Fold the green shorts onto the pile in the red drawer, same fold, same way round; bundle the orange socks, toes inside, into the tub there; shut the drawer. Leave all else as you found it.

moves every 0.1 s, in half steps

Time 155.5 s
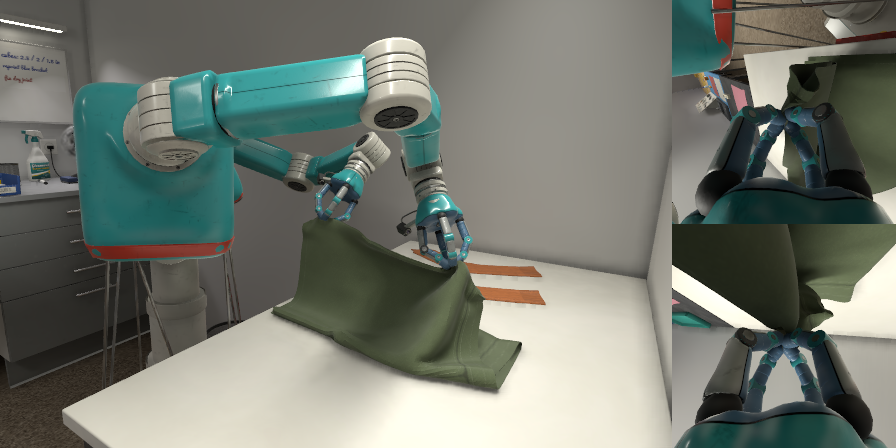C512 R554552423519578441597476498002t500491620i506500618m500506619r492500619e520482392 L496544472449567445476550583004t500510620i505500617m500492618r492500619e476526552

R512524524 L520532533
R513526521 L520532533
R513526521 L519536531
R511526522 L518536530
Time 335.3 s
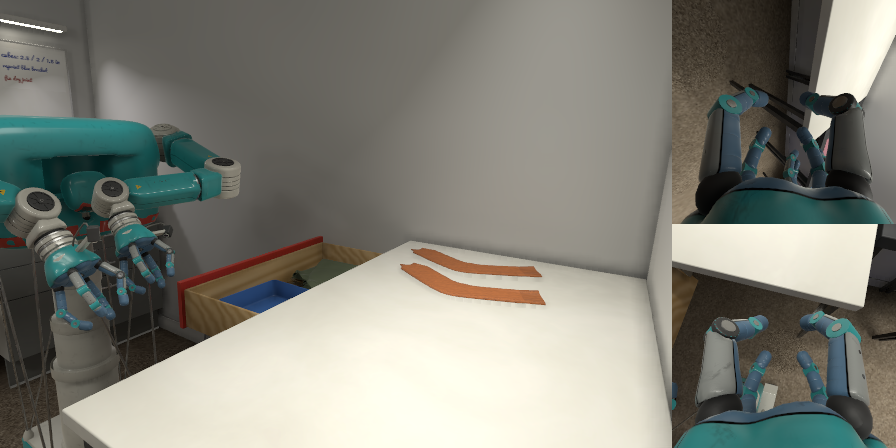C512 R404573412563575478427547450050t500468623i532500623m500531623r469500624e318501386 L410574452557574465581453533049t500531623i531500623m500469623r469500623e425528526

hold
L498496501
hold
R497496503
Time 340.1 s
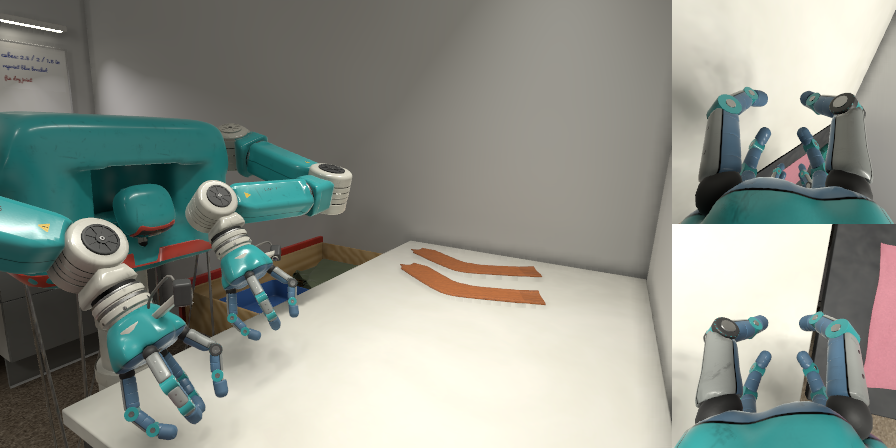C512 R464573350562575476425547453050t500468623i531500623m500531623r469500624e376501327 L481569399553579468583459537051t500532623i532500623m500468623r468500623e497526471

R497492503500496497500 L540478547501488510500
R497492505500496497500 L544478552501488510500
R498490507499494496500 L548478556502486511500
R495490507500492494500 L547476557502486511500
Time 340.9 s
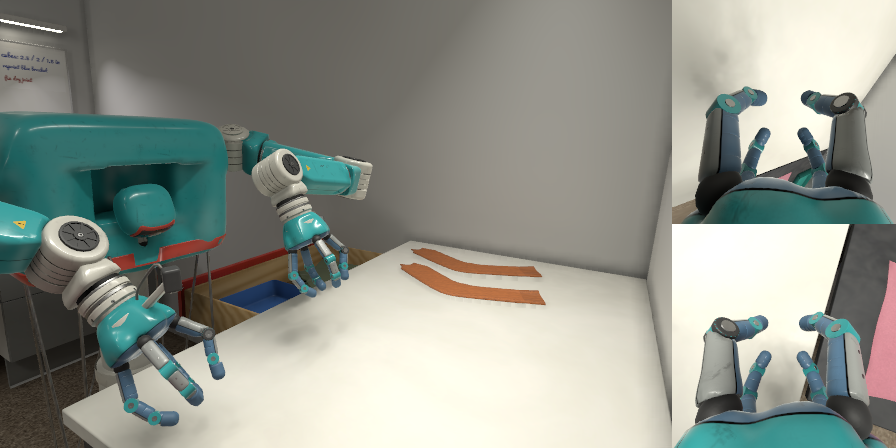C512 R463570352570570485435553446050t500468623i531500623m500531623r469500624e370501326 L501561423544588480580472553053t500533623i533500623m500467623r467500623e510523496

R494484508502488493500 L544486560502486511500t500501500i501500500m500499500r499500500
R495484510501486492500 L542488561502484511500
R495484510501486492500 L542490561500484513500
R493484511502484490500 L542492561500486513500
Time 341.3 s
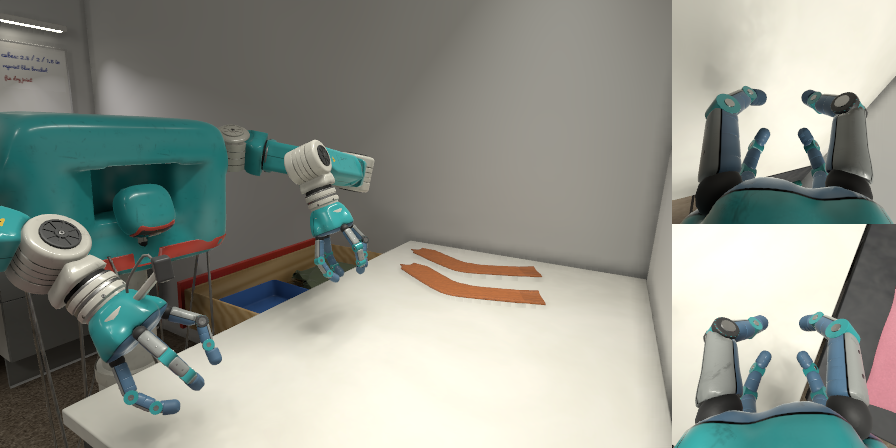C512 R462567354575566493444557440050t500468623i531500623m500531623r469500624e366500325 L511560437537592485576479561054t500534623i534500623m500466623r466500623e512521511

R493482511502484490500 L541494563502486511500i501500500m500499500r499500500
R493482511502484490500 L539496564502486511500
R492482509502484490500 L539498564502486511500
R493482511501484489500 L539498567502488511500
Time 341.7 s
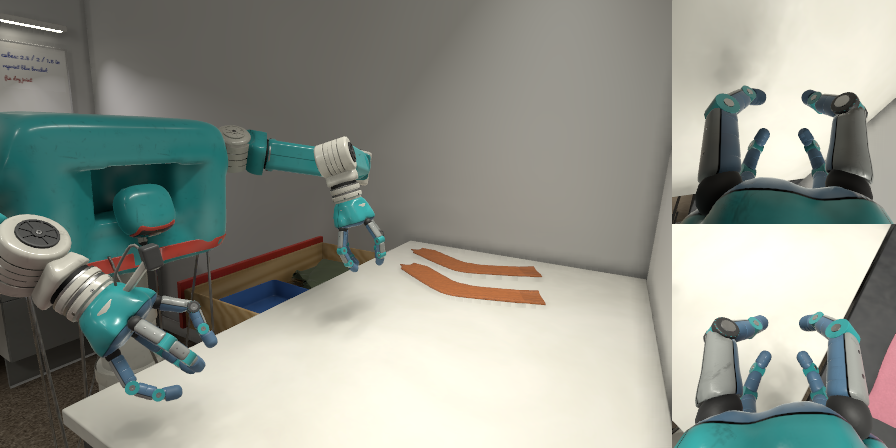C512 R461563356580560503457562434050t500468623i531500623m500531623r469500624e360500325 L519559451530595490571485569055t500534623i534500623m500466623r466500623e512519525

R493482511501484489500 L537498568501488510500t500501500m500499500r499500500
R493482511502482490500 L534498568501486510500
R493480511502482490500 L534500568502486511500t500501500i501500500
R493480511501482489500 L533500569502486511500
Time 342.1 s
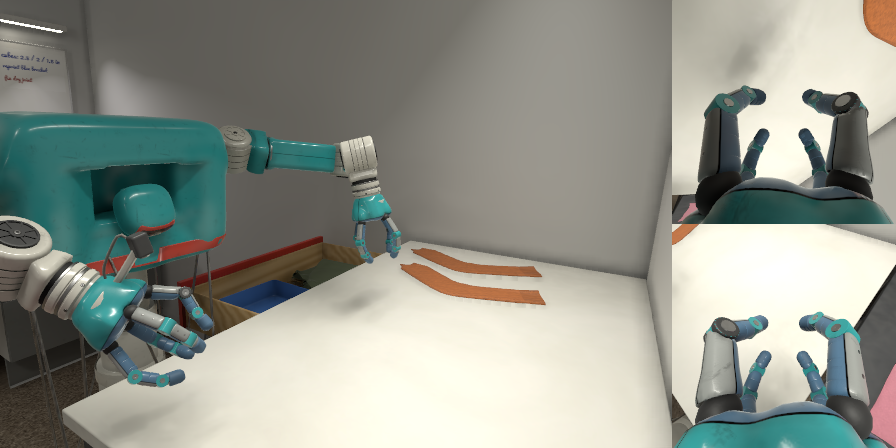C512 R460560359583553515471565430050t500468623i531500623m500531623r469500624e356500324 L527560465523597493565490576057t500535623i535500623m500465623r465500623e509516539

R492482512501482489500 L534500571502486511500
R493480511502482490500 L533500572502488511500
R495482512502482490500 L531500571503488510500t500501500i501500500m500499500r499500500
R493482511501484489500 L531500571503486510500
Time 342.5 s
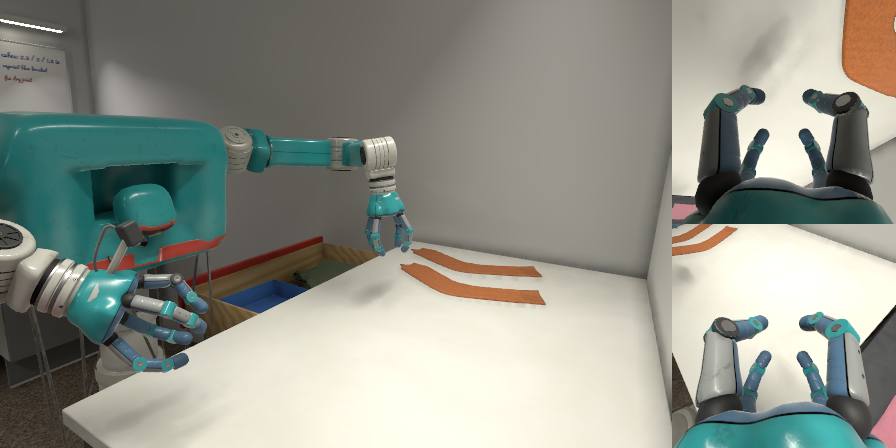C512 R459556362585546527485568428050t500468623i531500623m500531623r469500624e352500324 L534560481515599497558494581057t500536623i535500623m500465623r465500623e505512550

R493482511502484490500 L531500571501486510500
R493480511502482490500 L530500572501486510500
R496480511501482489500 L530502572502486511500
R495482510502484490500 L530502569502488511500e485482523
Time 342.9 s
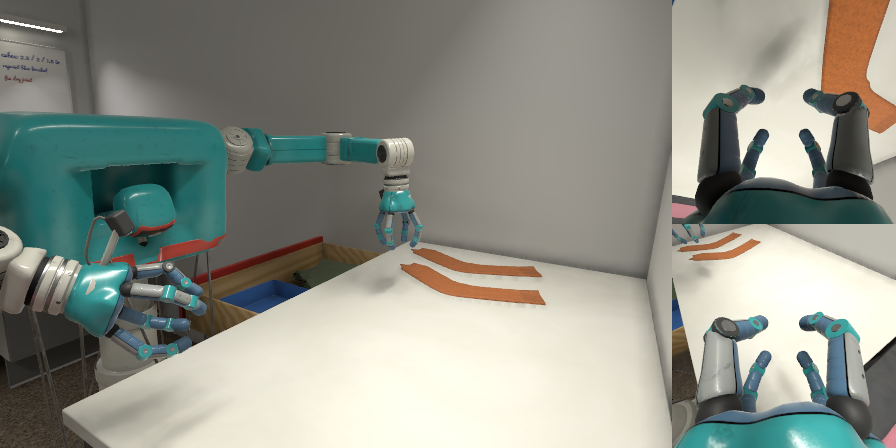C512 R458552364584539538500569428050t500468623i531500623m500531623r469500624e350501324 L541561496507600499549498587058t500536623i536500623m500464623r464500623e501508558

R495484510502486490500 L529504567502488511500t500501500i501500500m500499500r499500500e486482520
R495484510502486490500 L529504570501488510500
R495484510501486492500 L529506570501490507500
R495484510501486492500 L529510567
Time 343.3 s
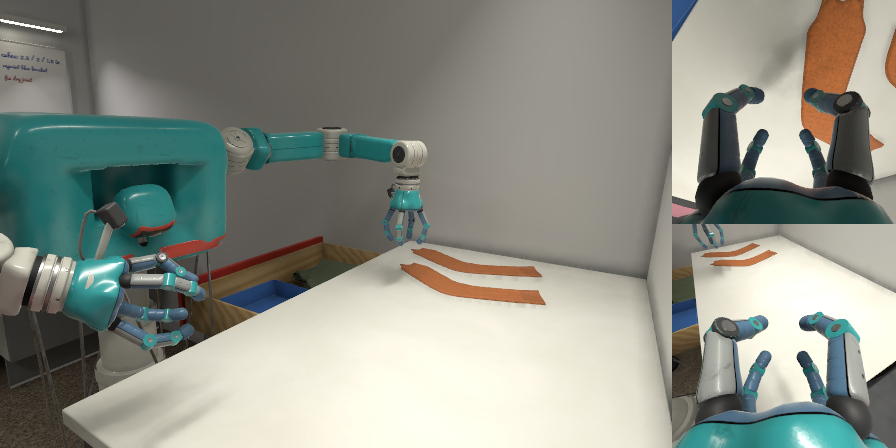C512 R457549366582533547512570429050t500468623i531500623m500531623r469500624e348503324 L548563511500600499542500591060t500537623i537500623m500463623r464500623e497505562

R495486510501486492500 L528514566
R495488507502488493500 L524520561
R495486507502488493500 L522522560
R497486508502490493500e498512501 L520522554
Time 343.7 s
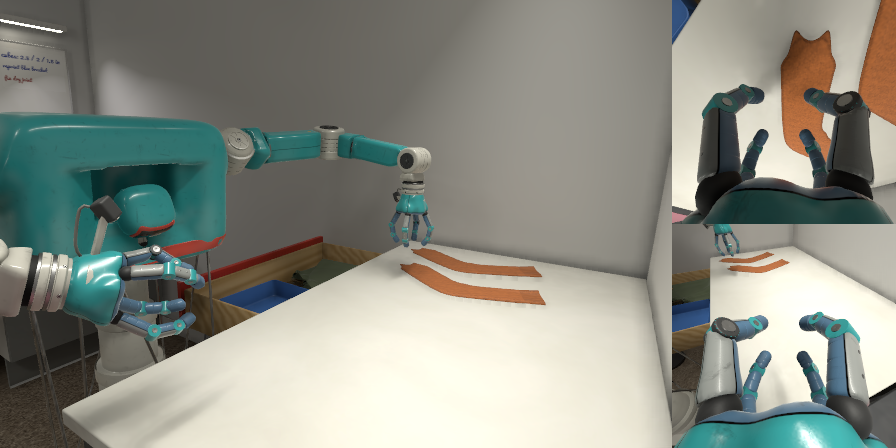C512 R456546368579528555523569432050t500468623i531500623m500531623r469500624e348504324 L553567524500600499542500591060t500537623i537500623m500463623r463500623e495504566

R498490507500490494500e500516500 L516520547
R497490505500492494500 L513518539
R497492505502494496500 L512516532
R498490504500494497500 L509510526
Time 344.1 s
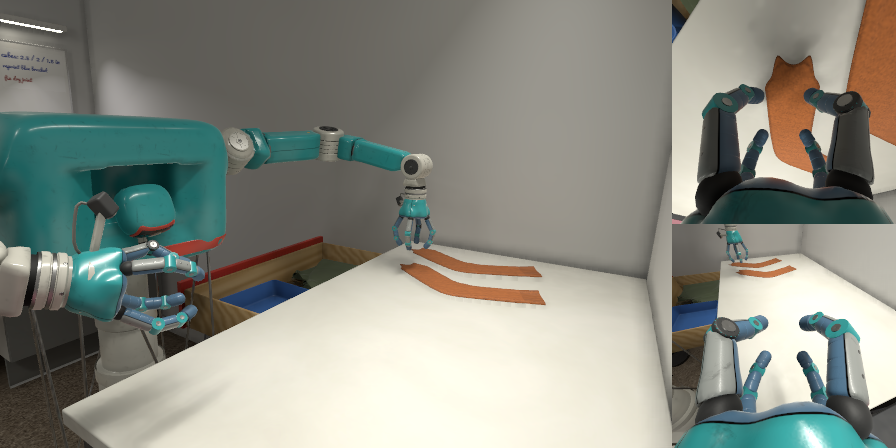C512 R456545369576525559529569434050t500468623i531500623m500531623r469500624e347507324 L556572532500600499542500591060t500537623i537500623m500463623r463500623e494505567

R498492504500494497500 L505508522
L505506515
L503504510
L501502507
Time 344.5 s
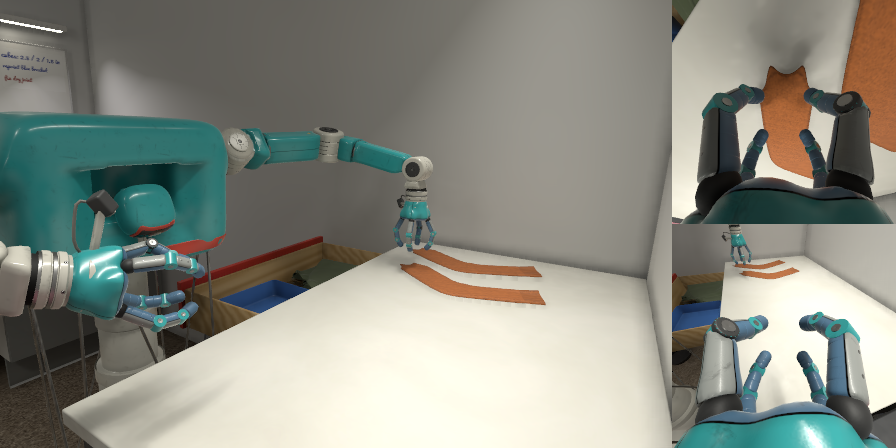C512 R456544370575524561531569434050t500468623i531500623m500531623r469500624e348507324 L557573535500600499542500591060t500537623i537500623m500463623r463500623e494506567

hold
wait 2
L500500500t500498500i496500499m500504499r504500499
L500506500t500491498i486500497m500514497r514500497
L498514501t500497499i495500499m500505499r505500499
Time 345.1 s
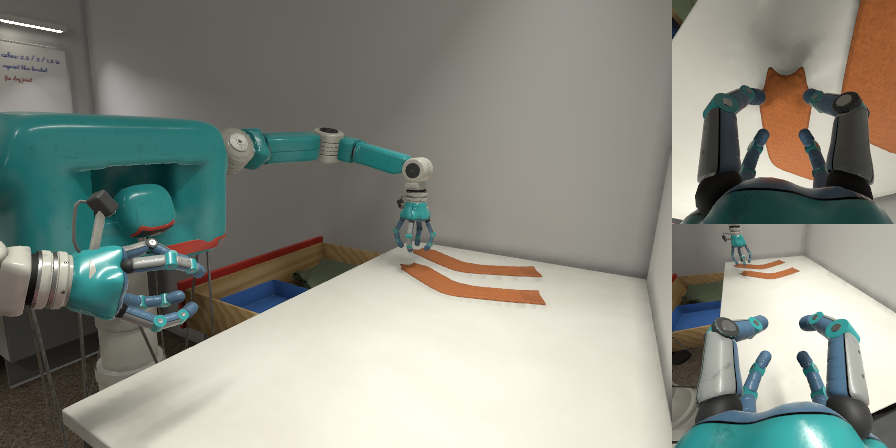C512 R455544370575524561531569434050t500468623i531500623m500531623r469500624e348507324 L558574535500600499542500591054t500534623i533500623m500467622r467500623e494506567

L498522504t500490497i486500496m500514496r514500496
L498526504t500503501i506500501m500494501r494500501
L500528503
L500530503501500502500
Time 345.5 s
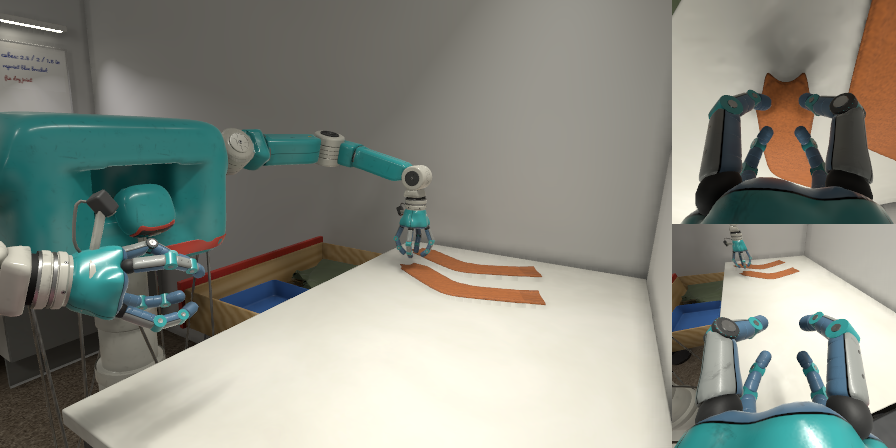C512 R455544370575524561531569434050t500468623i531500623m500531623r469500624e348507324 L558580536500600500542500591048t500532622i530500622m500470622r470500622e494509567

L498532504
L498528504m500498501r498500501
L498524504
L500516503
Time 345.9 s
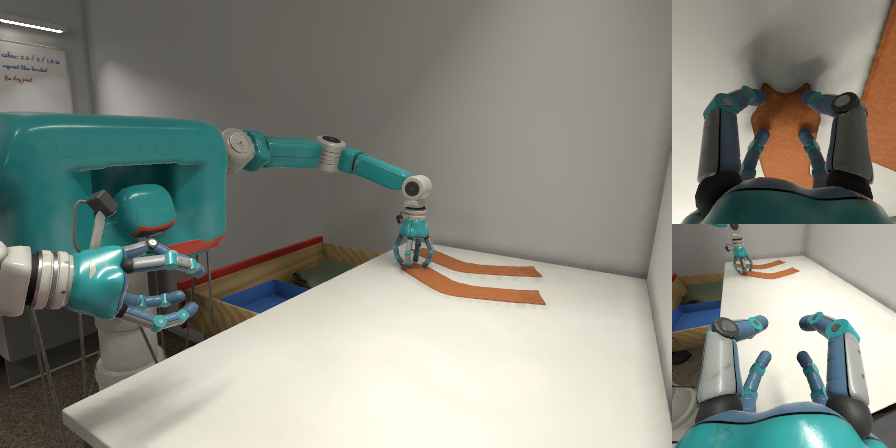C512 R455544370575524561531569434050t500468623i531500623m500531623r469500624e348507324 L557587537499600500542500591055t500534623i534500623m500465623r466500623e495513566

L498508501
L498504501
hold
hold
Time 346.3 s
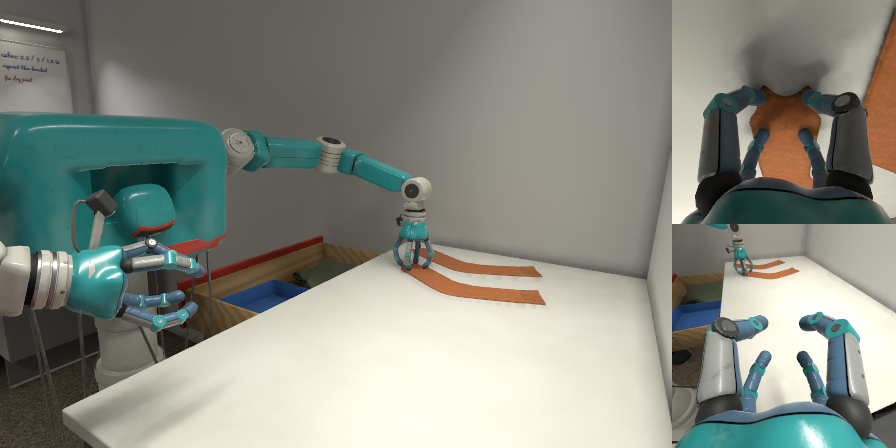C512 R455544370575524561531569434050t500468623i531500623m500531623r469500624e348507324 L558588537500600500542500591055t500534623i534500623m500466623r466500623e495513566

hold
hold
hold
Lm500501500
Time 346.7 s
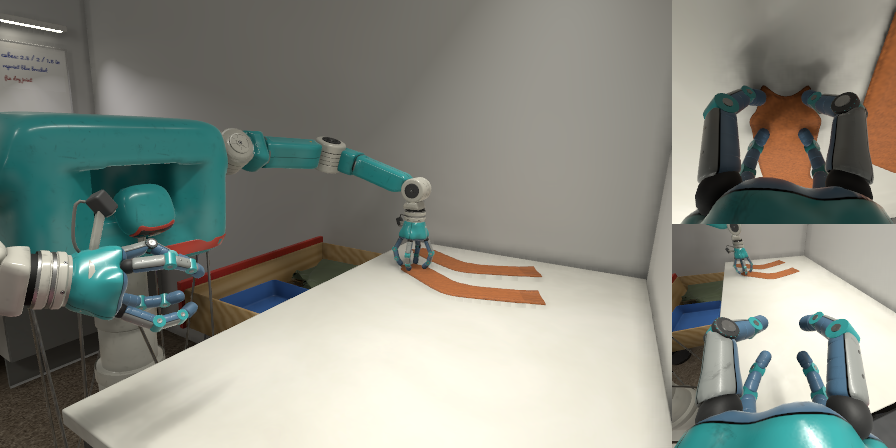C512 R455544370575524561531569434050t500468623i531500623m500531623r469500624e348507324 L558588537500600500542500591055t500534623i534500623m500466623r466500623e495513566

Lt500497500i497500500m500504500r503500500
Lt500494499i491500498m500510498r509500498
Lt500488497i482500495m500518495r519500495
Lt500484495i477500492m500524491r525500491
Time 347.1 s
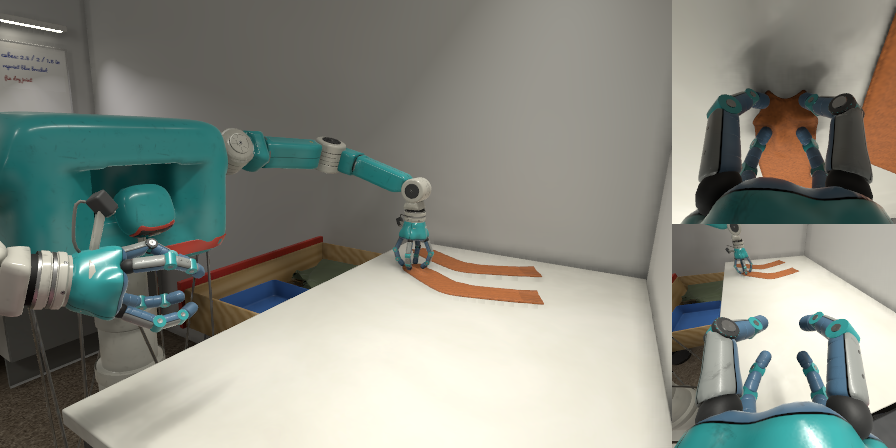C512 R455544370575524561531569434050t500468623i531500623m500531623r469500624e348507324 L558588537500600500542500591041t500528622i527500621m500473622r473500622e495513566

L498502501i483500494m500517494r518500494
R498496501 Lt500494499i494500499m500506499r506500499
L500500500t500500502i502500503m500498503r498500503
L500502500t500502503i505500504m500495504r495500504
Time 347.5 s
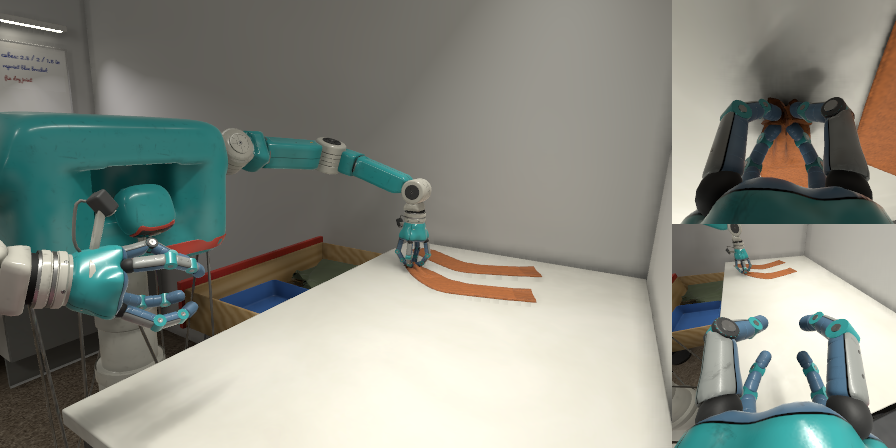C512 R455544370575524561531569434050t500468623i531500623m500531623r469500624e348507324 L558589537500600500542500591018t500518619i514500618m500486618r487500618e495514566

L500504500i505500503
Lt500503502i504500502m500496502r496500502
L497506500500500500500t500503502i503500502m500497502r496500502
L497506500t500505502i505500502m500495502r494500502
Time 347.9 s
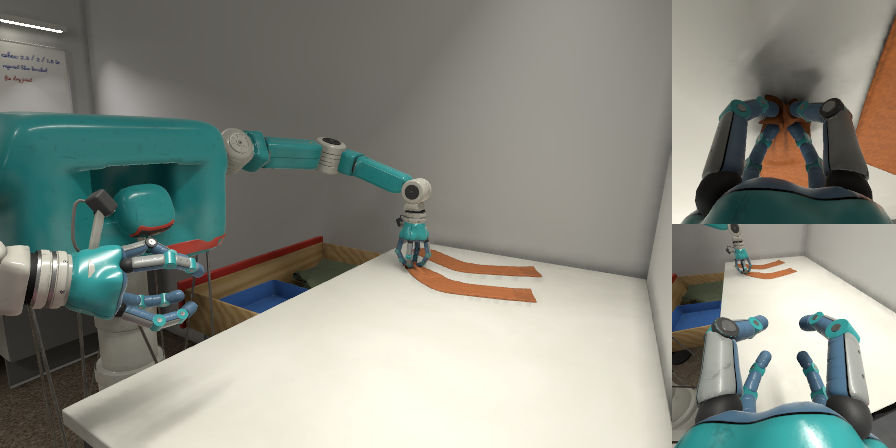C512 R455544370575524561531569434050t500468623i531500623m500531623r469500624e348507324 L558588537500600500542500591021t500518621i517500620m500483620r484500620e495514566

Lt500508503i508500503m500491503r491500503
L498504501t500510503i510500503m500489503r489500503
Lt500510502i511500502m500489502r489500502
Lt500508501i510500502m500490502r490500502
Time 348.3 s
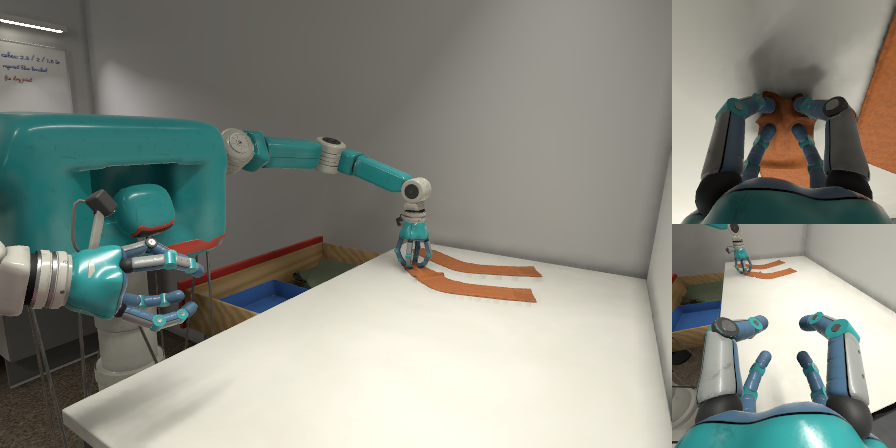C512 R455544370575524561531569434050t500468623i531500623m500531623r469500624e348507324 L558588537500600500542500591035t500525623i523500622m500476622r477500622e495513566

Lt500507501i509500502m500492502r491500502
L498506501i508500502m500493502
L498504501t500498501i501500501m500499501r500500501
Lt500493498i492500498m500508498r508500498
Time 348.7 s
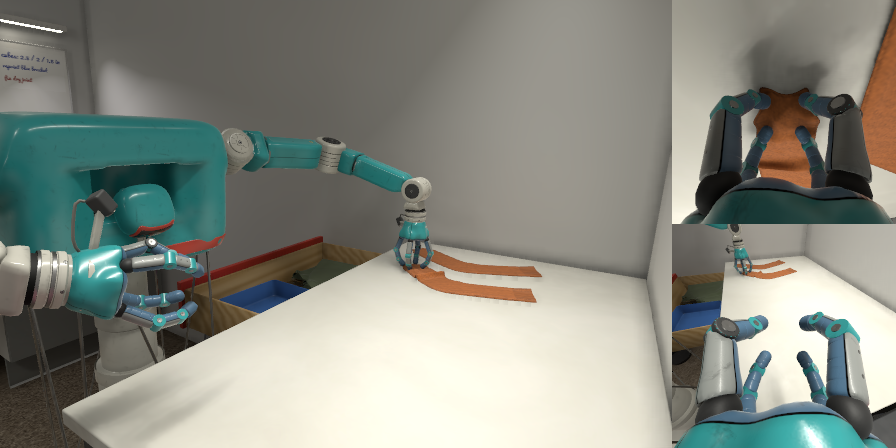C512 R455544370575524561531569434050t500468623i531500623m500531623r469500624e348507324 L558588537500600500542500591044t500530623i528500623m500472623r472500623e495513566

Lt500487496i483500494m500517494r518500494
Lt500483493i476500490m500524490r524500490
Lr519500491
Lt500491496i487500494m500513494r513500494
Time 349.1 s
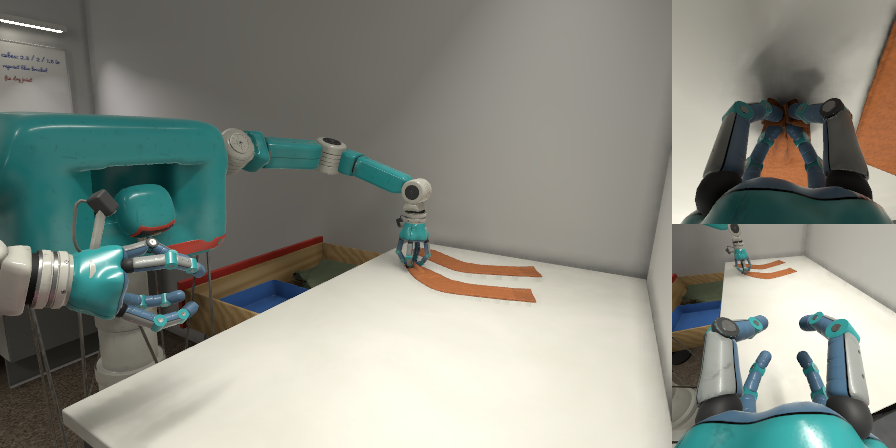C512 R455544370575524561531569434050t500468623i531500623m500531623r469500624e348507324 L558589537500600500542500591011t500514618i511500617m500489617r490500617e495514566

L498500501t500494499i491500497m500509497r508500497
L498502501t500497500i494500499m500506499r506500499
L498504501t500499501i496500500m500504500r503500500
Lt500500501i499500501m500501501r501500501
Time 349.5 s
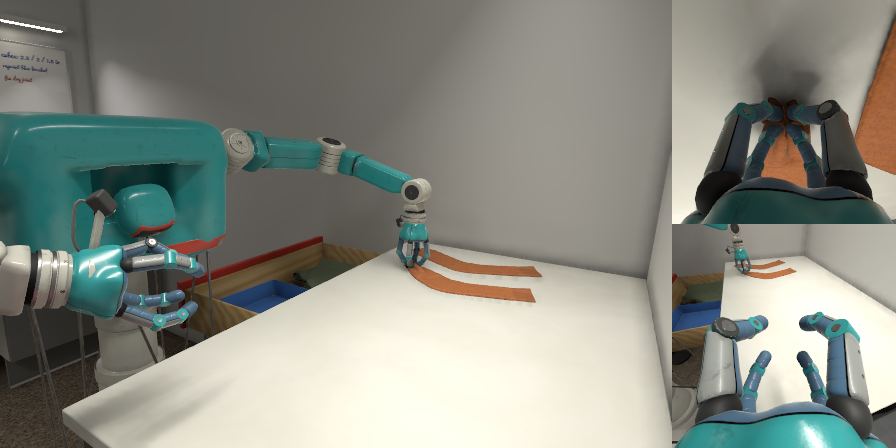C512 R455544370575524561531569434050t500468623i531500623m500531623r469500624e348507324 L558589537500600500542500591010t500513619i511500619m500489619r490500618e495514566

Lt500499501i497500500m500503500r502500500
Lt500498500i496500499m500504499r504500499
L498504501t500496499i493500497m500507497r507500498
Lt500491496i486500493m500514493r513500494
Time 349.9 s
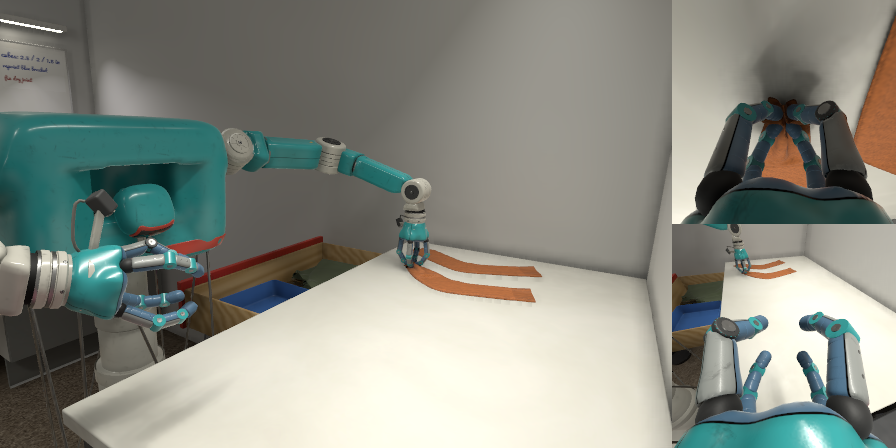C512 R455544370575524561531569434050t500468623i531500623m500531623r469500624e348507324 L558588537500600500542500591010t500513620i511500619m500489620r490500619e495514566

Lt500490495i485500492m500515492r514500492
L497504500r514500492
Lt500490495i485500491m500515491r515500492
hold
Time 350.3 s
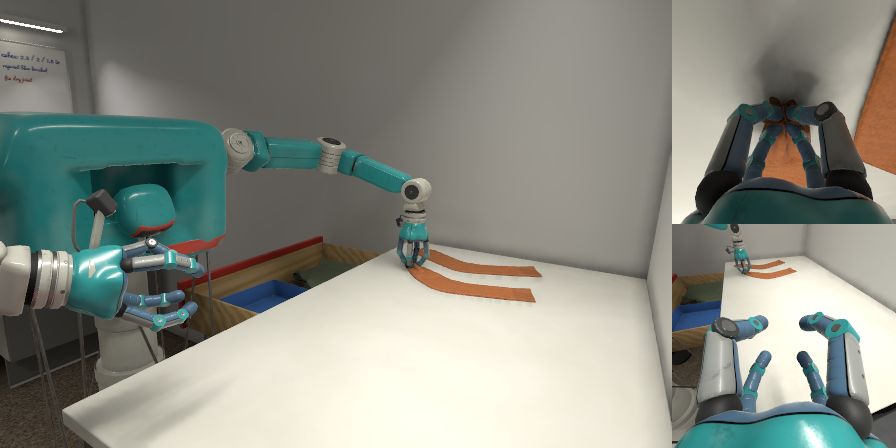C512 R455544370575524561531569434050t500468623i531500623m500531623r469500624e348507324 L558588537500600500542500591008t500512620i510500620m500490620r491500619e495514566

hold
hold
Lr515500491
hold
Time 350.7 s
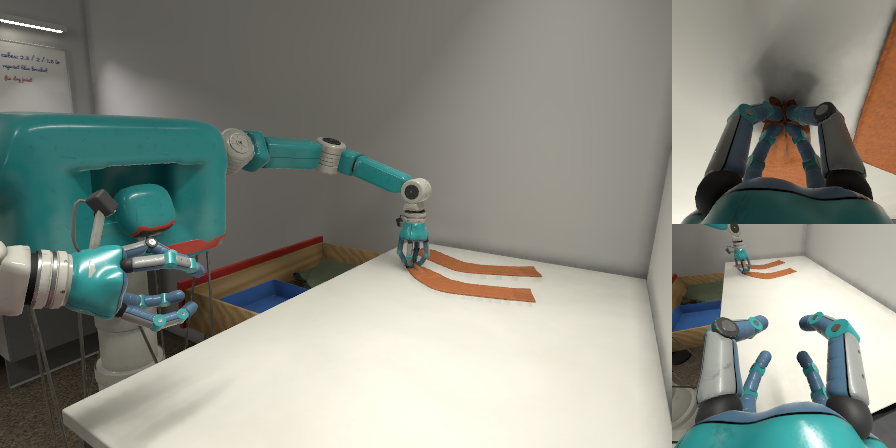C512 R455544370575524561531569434050t500468623i531500623m500531623r469500624e348507324 L558588537500600500542500591008t500512620i510500620m500490620r491500619e495514566

L498504501
hold
hold
L499500498
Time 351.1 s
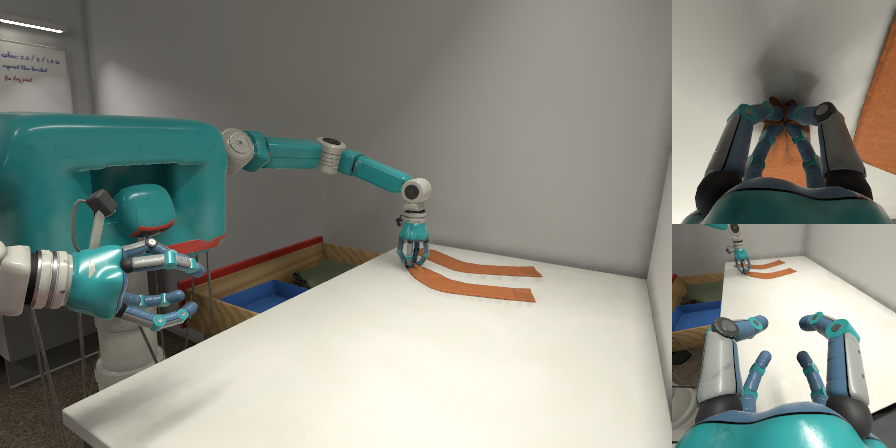C512 R455544370575524561531569434050t500468623i531500623m500531623r469500624e348507324 L558588537500600500542500591008t500511620i510500620m500490620r491500619e495514566

L499496498500498500500
L499492496m500516491
L500486494499498498500
L501480492i484500491
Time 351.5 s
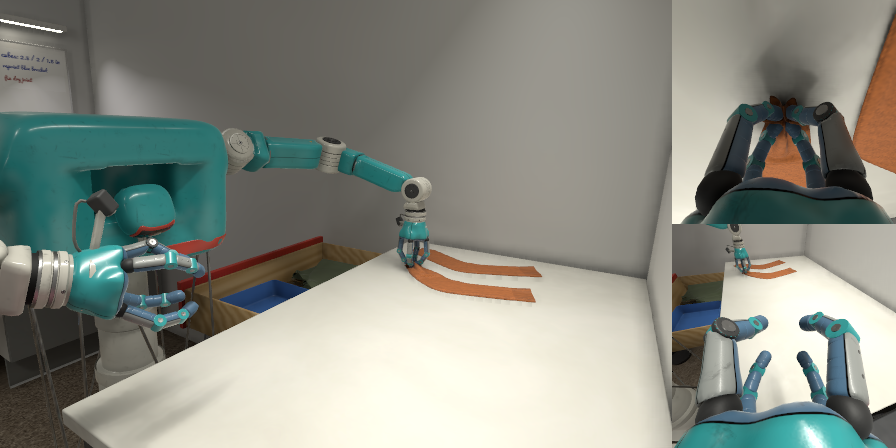C512 R455544370575524561531569434050t500468623i531500623m500531623r469500624e348507324 L558587536500600500541500591008t500511620i510500620m500490620r491500620e495513566

L502474490497498497500
L504470489497496497500
L502466487497494497500t500490494
L503462485497494497500r516500491
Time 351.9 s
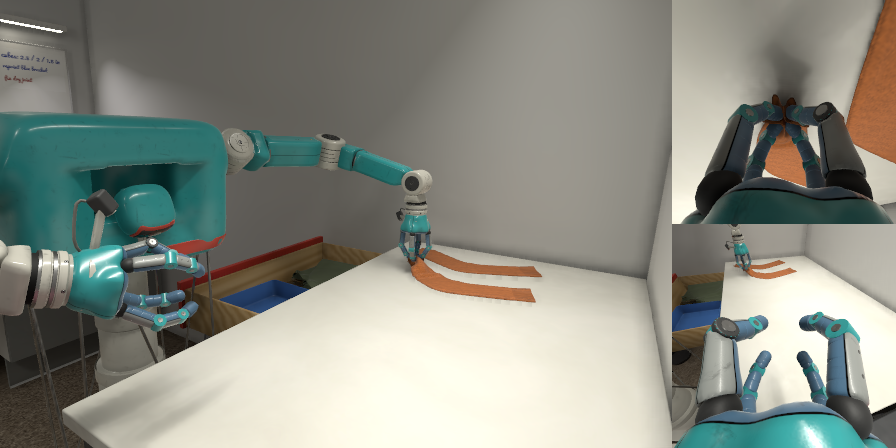C512 R455544370575524561531569434050t500468623i531500623m500531623r469500624e348507324 L558581533502600499538500592008t500511621i510500620m500490620r491500620e495510566

L503456482497494497500
L504452480496492495500
L505450478495488494500t500489494
L505448478493486495500
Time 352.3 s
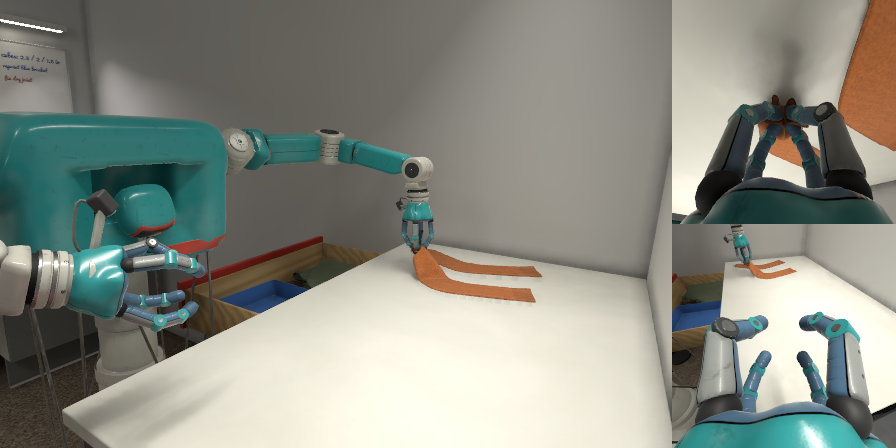C512 R455544370575524561531569434050t500468623i531500623m500531623r469500624e348507324 L560572529506600496532502595008t500511621i510500620m500490620r491500620e494507566

L506446476493486495500
L508444475495486494500i483500490m500517490r516500490
L508446475495486494500
L506446476493486495500
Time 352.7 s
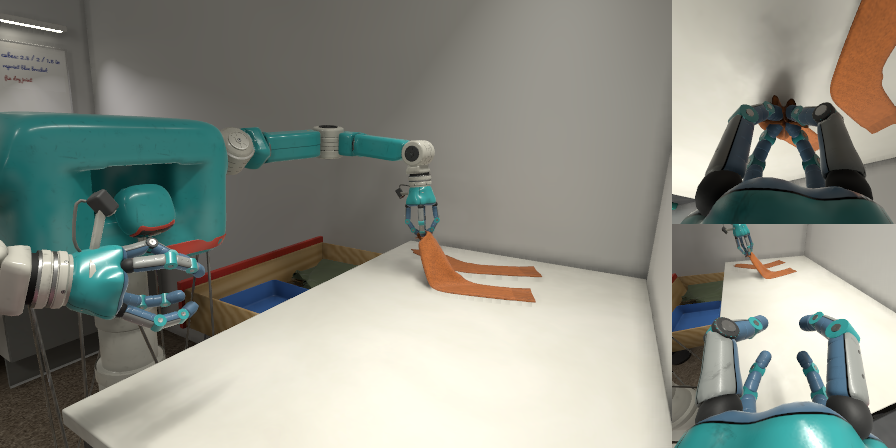C512 R455544370575524561531569434050t500468623i531500623m500531623r469500624e348507324 L561560523511599493522505597008t500511621i510500620m500490621r491500620e495503566

L502448477493486495500
L499448477493486492500
L496448480493484492500
L492448481493484495500
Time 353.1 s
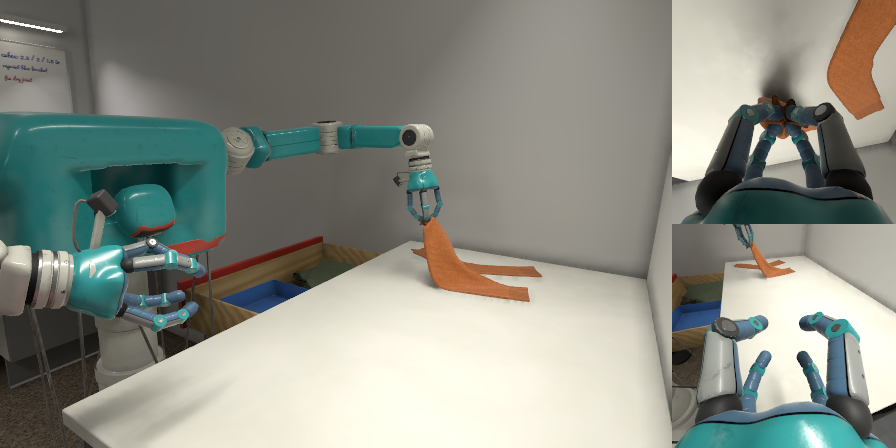C512 R455544370575524561531569434050t500468623i531500623m500531623r469500624e348507324 L561550518516598489511509599008t500511621i510500621m500490621r491500620e494500566

L489448481492484497500
L486446480492482497500
L485444479492482497500
L483444477492482497500
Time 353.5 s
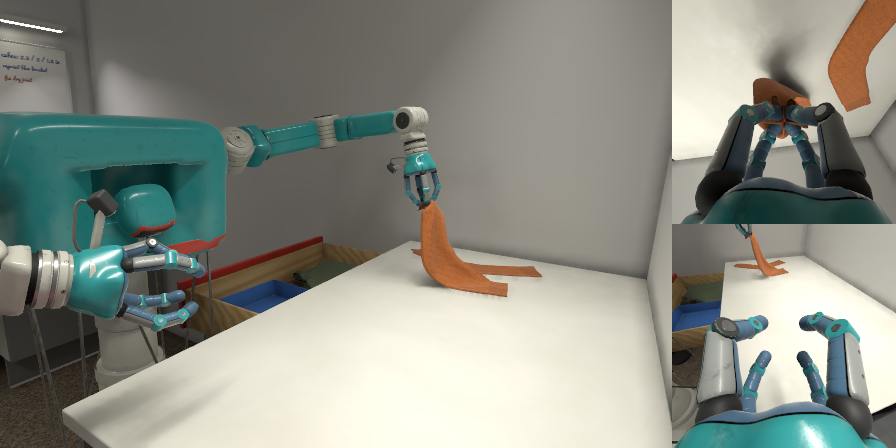C512 R455544370575524561531569434050t500468623i531500623m500531623r469500624e348507324 L559538514521597486499515599008t500511621i510500621m500490621r491500620e493496567

L483446477492484497500
L482448476490484498500
L481452474490482498500
L479458473492482497500
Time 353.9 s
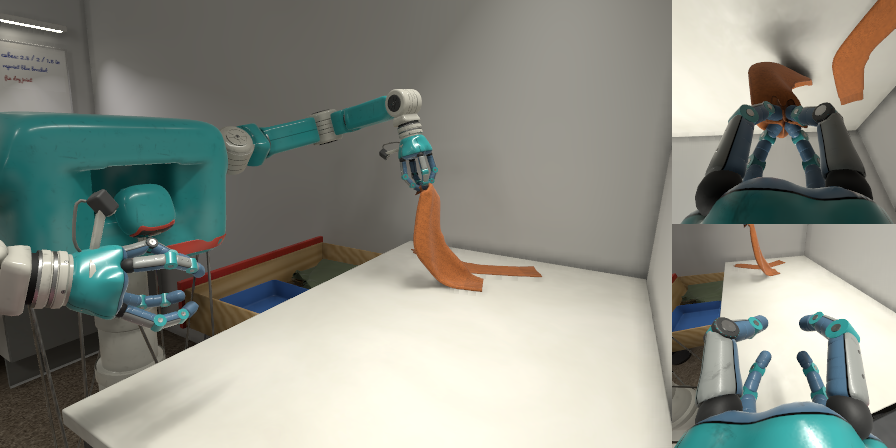C512 R455544370575524561531569434050t500468623i531500623m500531623r469500624e348507324 L555528508525595483486521597008t500511621i510500621m500490621r491500620e492493567

L481462472492482497500
L480468470493482498500
L480474467494482500500
L479476463493482501500
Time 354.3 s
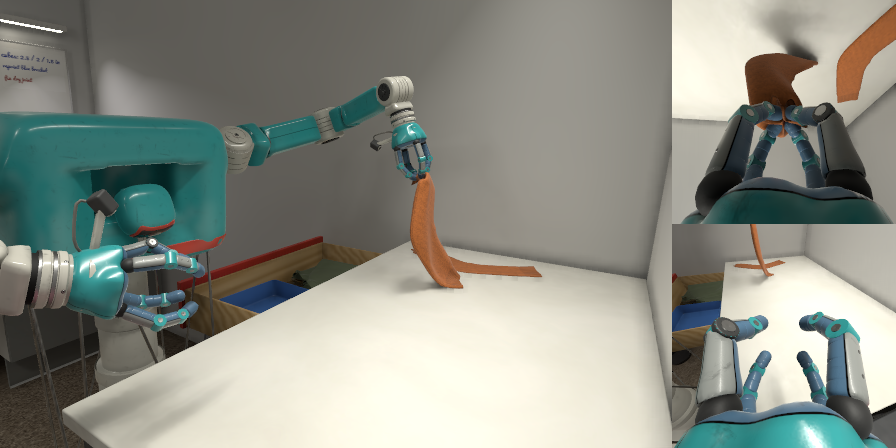C512 R455544370575524561531569434050t500468623i531500623m500531623r469500624e348507324 L551521501529594482473526593007t500511621i510500621m500490621r491500620e493492565

L476478460493482501500e514498483
L476480457494480500500
L474480454494480502500
L475484453494482502500
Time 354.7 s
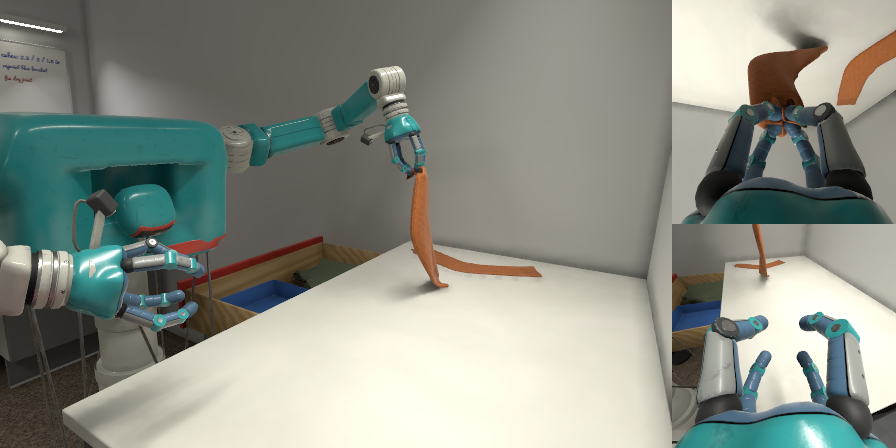C512 R455544370575524561531569434050t500468623i531500623m500531623r469500624e348507324 L546517492531593482460530587007t500511621i510500621m500490621r491500620e497493561

L477486451493482501500
L475488453493482501500
L475490453496482501500
L477492451496484501500
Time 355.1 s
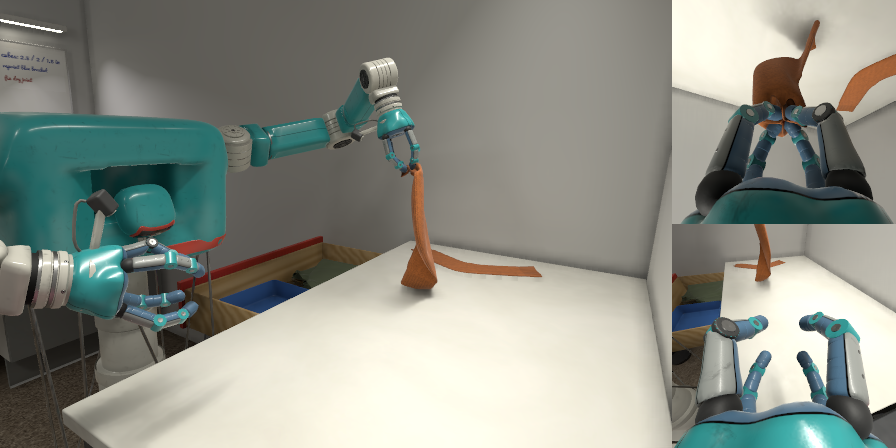C512 R455544370575524561531569434050t500468623i531500623m500531623r469500624e348507324 L541515481533593483448533579007t500511621i510500621m500490621r491500620e502495553

L478494450496488501500
L478494450497488503500
L478494450497488503500
L478496450496488501500
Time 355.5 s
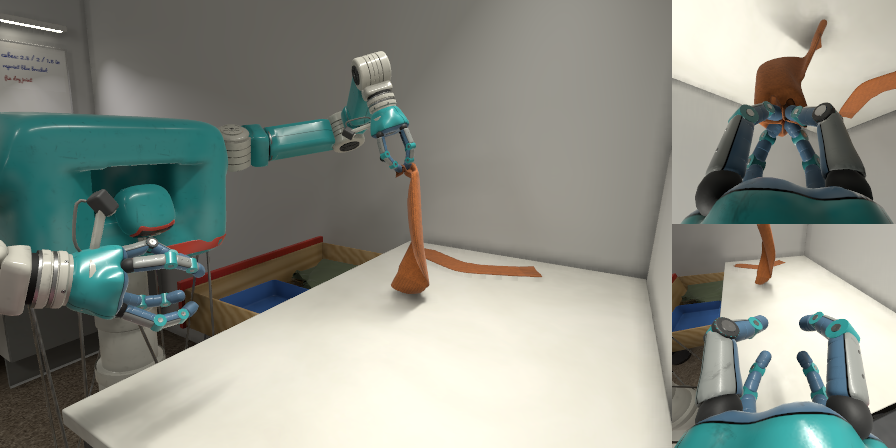C512 R455544370575524561531569434050t500468623i531500623m500531623r469500624e348507324 L536514470533593484440534573007t500511621i510500621m500490621r491500620e507496543

L481496450497488500500e515492456
L484494453497490500500e510480460
L484494456497490503500
L485498461497492503500
